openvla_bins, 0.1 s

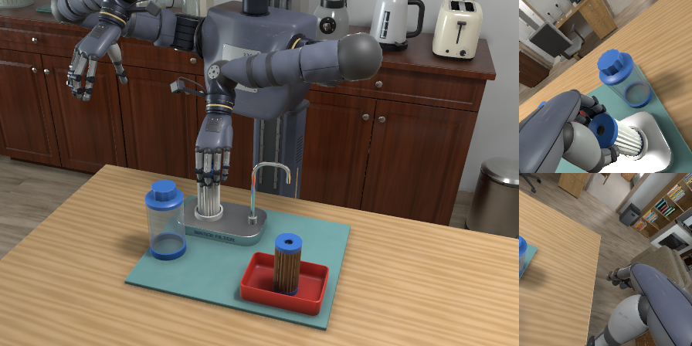R -347 -193 1182, -3 86 51, -54 42 -73, 96, tips 15 -12 123, 21 106 124, 4 106 125, -13 107 122, -28 104 102. L -117 3 1191, -3 86 51, 14 -51 85, 42, tips 14 -22 124, 21 -79 125, 3 -79 126, -12 -71 122, -28 -73 109. Camera 760, 3 -86 -51

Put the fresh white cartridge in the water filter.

128 128 128 128 128 128 255 128 128 128 128 128 128 128 128 128 128 128 128 128 128 128 129 128 128 128 127 127 77 126 143 132 128 119 130 127 122 130 128 128 128 128 128 128
